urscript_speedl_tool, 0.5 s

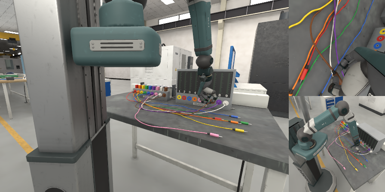R 377 184 714, 61 74 -27, -34 56 76, 1, tips 18 35 106, 19 57 107, 6 45 63. Base. Camera 260, 0 20 98, 100 0 0

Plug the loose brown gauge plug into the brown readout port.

speedl(in_tool([-0.064, 0.068, 0.000, -0.05, -0.23, -0.62]), a=5)
rq_move(254)
set_thumb([-0.001, 0.005, -0.003])
set_index([0.001, -0.003, -0.003])
set_middle([0.000, 0.000, 0.000])
set_base([0.000, 0.000, 0.000])
